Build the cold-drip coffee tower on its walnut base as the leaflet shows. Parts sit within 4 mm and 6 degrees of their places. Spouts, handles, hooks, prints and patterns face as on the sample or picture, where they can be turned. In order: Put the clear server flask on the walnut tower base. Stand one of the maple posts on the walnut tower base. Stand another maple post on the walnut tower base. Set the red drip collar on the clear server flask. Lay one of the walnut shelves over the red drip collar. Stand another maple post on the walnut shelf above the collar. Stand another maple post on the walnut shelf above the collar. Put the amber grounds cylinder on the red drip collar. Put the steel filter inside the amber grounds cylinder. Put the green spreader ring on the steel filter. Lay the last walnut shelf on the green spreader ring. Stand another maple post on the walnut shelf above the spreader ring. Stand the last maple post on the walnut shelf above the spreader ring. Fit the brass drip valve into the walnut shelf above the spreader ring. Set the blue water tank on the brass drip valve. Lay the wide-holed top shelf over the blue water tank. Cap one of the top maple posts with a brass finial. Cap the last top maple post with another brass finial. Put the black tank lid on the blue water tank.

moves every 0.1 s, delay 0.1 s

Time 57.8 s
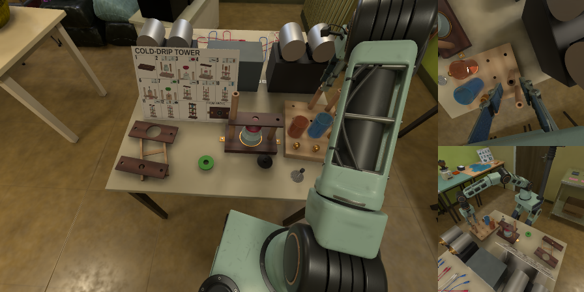C559 R602627399499600500523501597045e561539325

hold
hold
R499504500
R499510500
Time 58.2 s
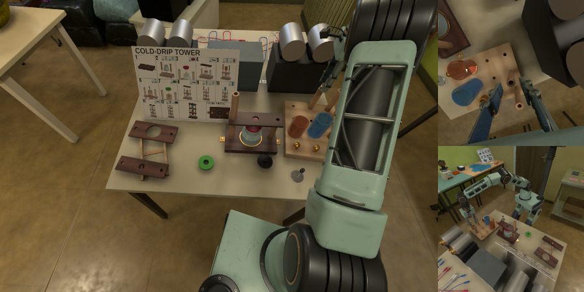C559 R602628399500600500523500597045e561538325

R499517500
R500520501
R500519500
R500514500500500500460
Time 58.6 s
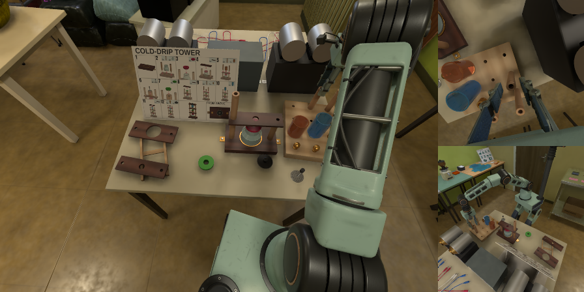C559 R602635399500600500523500597045e561541326

R500506500500500500460
R500502500500500500460
R500501500500500500468
hold
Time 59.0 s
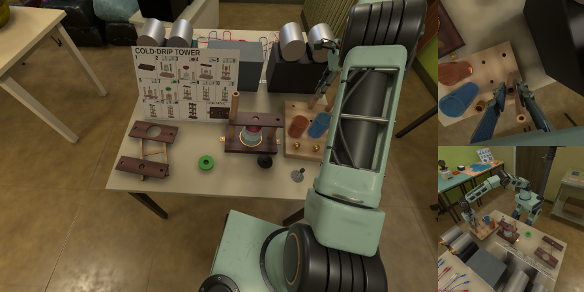C559 R602638399500600500523500597022e561542326

hold
hold
hold
R500494500
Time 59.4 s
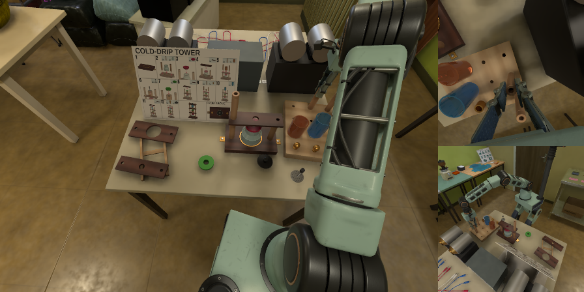C559 R602638399500600500523500597022e561542327

R500486499e495495498
R497475497
R491468494
R480464485
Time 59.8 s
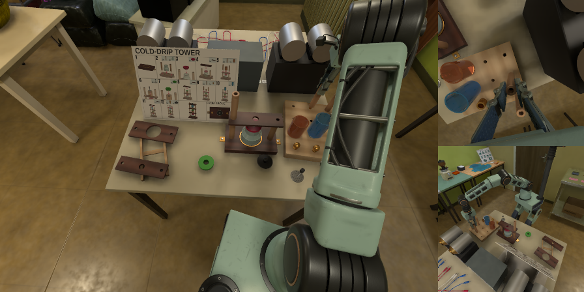C559 R601630398500600500523500597022e558537324

R471466477
R466468473
R464470471
R463471471
